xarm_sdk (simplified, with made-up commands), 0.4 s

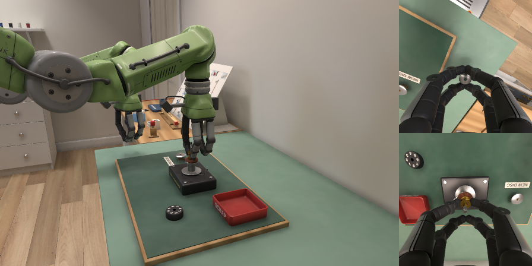R 536 -50 99, 0 0 -100, -2 100 0, 14, tips 18 -15 147, 18 15 147, -18 7 146, -18 -6 146. L 407 230 64, 0 0 -100, -44 90 0, 0, tips 19 4 146, 18 -7 146, -18 -7 146, -18 4 146. Base. Camera 296 -670 369, 35 88 -32, 93 -37 0
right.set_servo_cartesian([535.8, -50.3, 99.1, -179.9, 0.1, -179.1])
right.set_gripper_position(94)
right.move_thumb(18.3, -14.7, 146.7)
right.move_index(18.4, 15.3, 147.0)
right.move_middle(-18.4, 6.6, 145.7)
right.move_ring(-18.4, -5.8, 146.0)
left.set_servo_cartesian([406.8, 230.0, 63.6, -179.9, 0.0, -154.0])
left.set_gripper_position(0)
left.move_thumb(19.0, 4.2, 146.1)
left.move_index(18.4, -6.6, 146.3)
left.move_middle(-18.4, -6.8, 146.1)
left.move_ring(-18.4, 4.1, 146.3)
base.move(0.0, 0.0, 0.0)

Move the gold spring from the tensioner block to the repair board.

right.set_servo_cartesian([535.9, -50.1, 124.7, -179.9, 0.1, -179.1])
right.set_gripper_position(0)
right.move_thumb(18.3, -8.7, 144.7)
right.move_index(18.4, 5.8, 144.0)
right.move_middle(-18.4, 0.6, 143.7)
right.move_ring(-18.4, 1.3, 143.1)
left.set_servo_cartesian([406.6, 230.0, 63.8, -179.9, 0.0, -154.0])
left.move_thumb(18.9, -5.2, 141.2)
left.move_index(18.4, 7.3, 139.3)
left.move_middle(-18.4, 6.4, 140.0)
left.move_ring(-18.4, -10.1, 139.2)
base.move(-0.1, 0.1, 0.0)
